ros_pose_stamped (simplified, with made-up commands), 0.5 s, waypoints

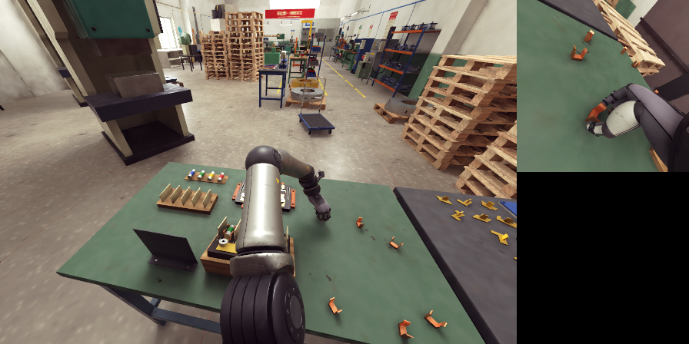R -114 -580 874, -14 -11 -98, -59 81 0, 19, tips 13 17 105, 13 61 105, 5 37 62, -8 34 55. Base. Head -80 38. Camera 64 -88 1457, 14 -78 -62, -98 -17 0
pose: {position: {x: -0.1143, y: -0.5802, z: 0.8736}, orientation: {x: 0.309, y: -0.947, z: 0.029, w: 0.084}}
gripper: {position: 0.0188}
thumb: {thumb_x: 0.0129, thumb_y: 0.0173, thumb_z: 0.1047}
index: {index_x: 0.0129, index_y: 0.0609, index_z: 0.1053}
middle: {middle_x: 0.0055, middle_y: 0.0366, middle_z: 0.0622}
ring: {ring_x: -0.0083, ring_y: 0.0338, ring_z: 0.0554}
base: {forward: 0.0000, left: 0.0000, turn_left: 0.000}
head: {pan: -1.396, tilt: 0.662}

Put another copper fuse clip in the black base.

pose: {position: {x: -0.1143, y: -0.5802, z: 0.8737}, orientation: {x: 0.309, y: -0.947, z: 0.029, w: 0.084}}
gripper: {position: 0.0000}
thumb: {thumb_x: 0.0134, thumb_y: 0.0307, thumb_z: 0.1025}
index: {index_x: 0.0141, index_y: 0.0475, index_z: 0.1033}
middle: {middle_x: 0.0055, middle_y: 0.0366, middle_z: 0.0597}
ring: {ring_x: -0.0083, ring_y: 0.0338, ring_z: 0.0534}
base: {forward: 0.0001, left: 0.0000, turn_left: 0.000}
